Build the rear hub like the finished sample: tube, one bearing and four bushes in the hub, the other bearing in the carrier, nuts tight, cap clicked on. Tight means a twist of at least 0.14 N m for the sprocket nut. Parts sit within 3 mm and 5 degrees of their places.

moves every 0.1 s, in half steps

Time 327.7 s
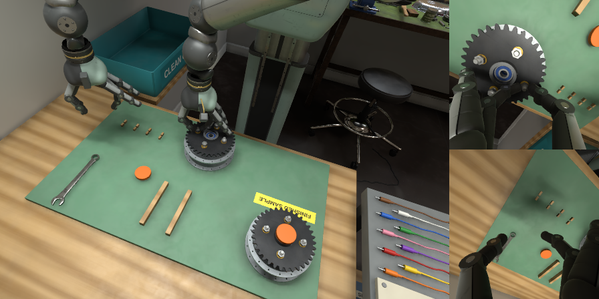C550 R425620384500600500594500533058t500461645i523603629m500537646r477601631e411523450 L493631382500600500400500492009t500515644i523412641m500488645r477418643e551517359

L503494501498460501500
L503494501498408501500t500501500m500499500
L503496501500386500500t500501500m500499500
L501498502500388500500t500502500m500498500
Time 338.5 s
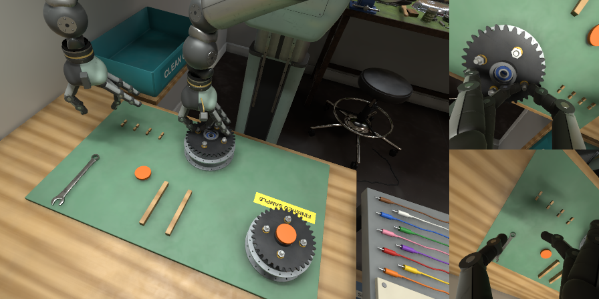C550 R425620384500600500594500533058t500461645i523603629m500537646r477601631e411523450 L493630382500600500402500482010t500515644i523417644m500487645r477411640e551518358

L503496501500384500500t500502500i500496498m500498500
L501498502500382500500t500502500i500494497r500499499
L502500504500382500500t500503501i500487492m500497501r500493495
L502500504498382501500t500503501i500491494m500497501r500492494
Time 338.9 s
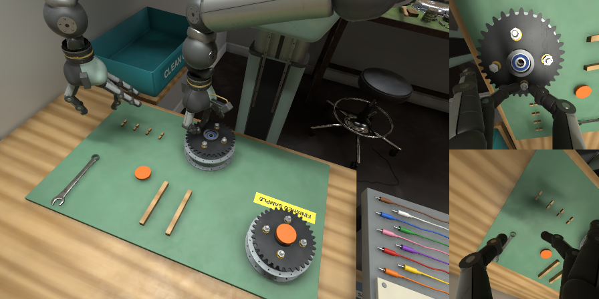C550 R425620384500600500594500533058t500461645i523603629m500537646r477601631e411523450 L493630381500600500450500413013t500516644i523413641m500485646r477410640e554527354

L502500504498380501500i500489492
L501500502500382500500t500501500i500489491m500499500r500491492e496512502
L501502502500386500500t500499500i500494495m500501500r500496497e496502502
L501502502500398500500i500495495r500494495e495492504
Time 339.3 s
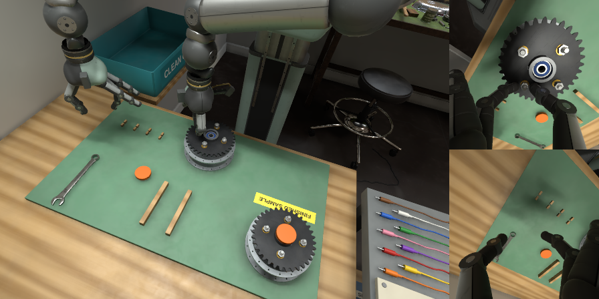C550 R425620384500600500594500533058t500461645i523603629m500537646r477601631e411523450 L492630382500600500534500406017t500518645i523401632m500484646r477402634e554531353

L503504501500432500500t500499500
L504502500500476500500t500497499i500497498m500505498r500498498
L506500504500538500500t500494498i500501500m500510496r500503502
L506500504500590500500t500492497i500504503m500513495r500507505e490468512
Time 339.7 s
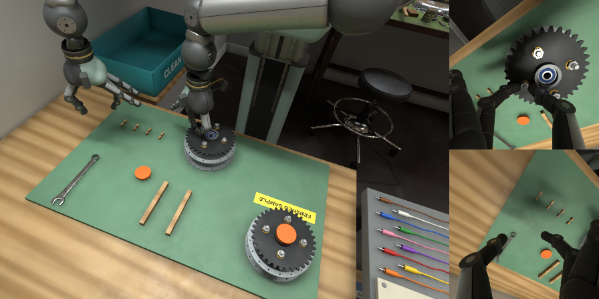C550 R425620384500600500594500533058t500461645i523603629m500537646r477601631e411523450 L492631381500600500551500414010t500515644i523401632m500488645r477400631e554530354

L504500503500614500500i500506505m500510496r500506505
L505500502500620500500t500492497i500506505r500506505
L504500500500618500500i500507505m500510497r500507505
L504498500500620500500r500507504
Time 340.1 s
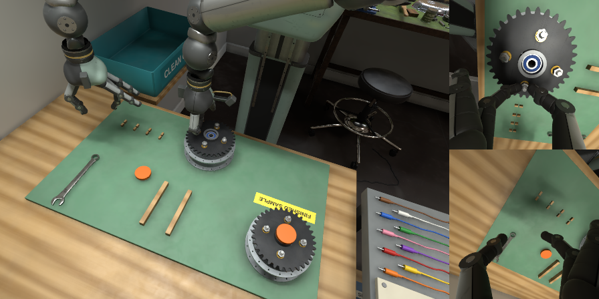C550 R425620384500600500594500533058t500461645i523603629m500537646r477601631e411523450 L493631382500600500468500405008t500514644i523408638m500489645r477407637e552521357

L504498498500620500500t500493498i500504503r500507504e488462521
L504500498500618500500i500505503m500510496r500507504
L504500498500614500500i500504502m500512495r500507504e495498504
L504500498500604500500t500495498i500501500m500509496r500504502e504522489
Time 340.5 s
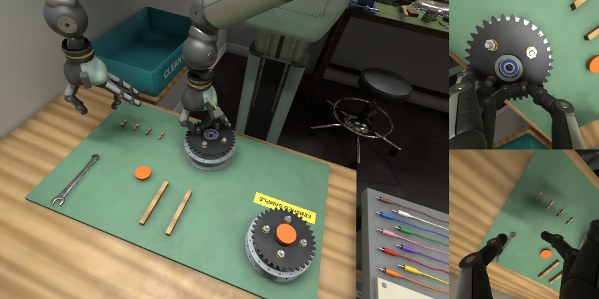C550 R425620384500600500594500533058t500461645i523603629m500537646r477601631e411523450 L493631382500600500406500465007t500513644i523414642m500489645r477416642e550516360

L504498498500568500500t500498499i500497498m500503499r500499499
L502496499500524500500t500501500i500498499m500499500r500495497
L503496501500460500500
L502496504500408500500t500501500i500499500m500498501
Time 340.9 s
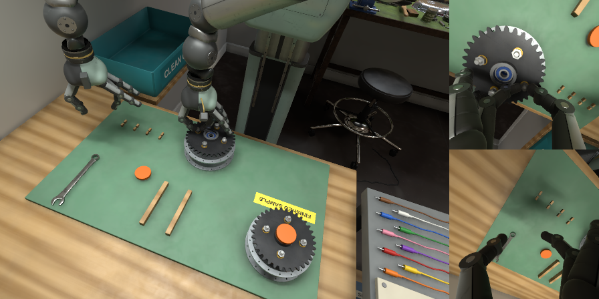C550 R425620384500600500594500533058t500461645i523603629m500537646r477601631e411523450 L493630381500600500402500481008t500514644i523412640m500488645r477414641e551518358

L502496504500386500500t500502500m500498500
L501498502498382501500t500502500m500497500
L502500504498382501500t500503500i500495497m500497500r500494497
L502498504500380500500t500503501i500491493m500497501r500490494
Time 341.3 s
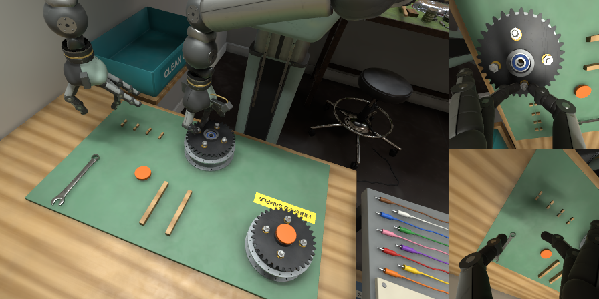C550 R425620384500600500594500533058t500461645i523603629m500537646r477601631e411523450 L493630382500600500450500413013t500516644i523410639m500486645r477411639e553527354

L501498502500380500500t500503501m500497501r500489492
L501500502500382500500t500501501i500489491m500499501r500491492e501512497
L503504501498388501500t500499500i500492493m500503499e498500501
L503504501498400501500t500500501i500493494m500501500e495494504
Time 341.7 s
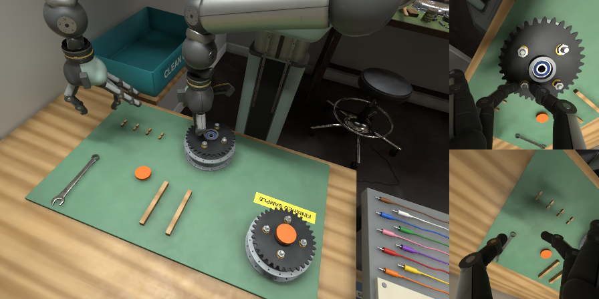C550 R425620384500600500594500533058t500461645i523603629m500537646r477601631e411523450 L493630381500600500534500406016t500518645i523400632m500484646r477402633e554531353

L503502501500432500500t500497500i500497497m500503500
L503502501i500499499m500503499r500496496
L506502504500536500500t500495498i500503503m500508497r500498499
L506500504500590500500t500493497i500506505m500512495r500502502e490470512
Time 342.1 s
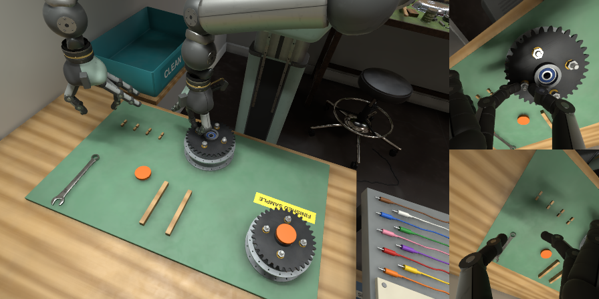C550 R425620384500600500594500533058t500461645i523603629m500537646r477601631e411523450 L493631381500600499551500414010t500515644i523398630m500488645r477402633e554530354

L504500503500614500500i500506505r500505504
L503500501500620500500t500493497i500506505m500511496r500507505
L504500500502620499500i500506505r500506504
L504500500502618499500i500507505r500504503e489462519
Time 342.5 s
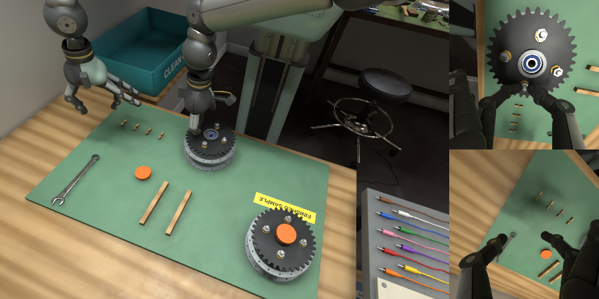C550 R425620384500600500594500533058t500461645i523603629m500537646r477601631e411523450 L493631382500600500468500405008t500514644i523405636m500489645r477409638e552522356

L504498498500620500500t500493498r500506504
L504498498501620502500
L504500498501614502500t500496499i500503502m500507497r500502501e500500500
L504500498500602500500t500499500i500502501m500503499r500499499e504522489
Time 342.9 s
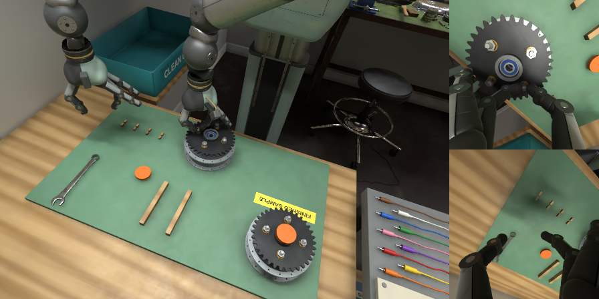C550 R425620384500600500594500533058t500461645i523603629m500537646r477601631e411523450 L493630382500600500406500465005t500512643i523411640m500490644r477414642e551516359

L502500499500568500500t500501500i500501500m500500501r500498499
L503498501500524500500i500498499m500498501
L501498502498460501500t500501500m500497501
L502496504498408501500t500501500
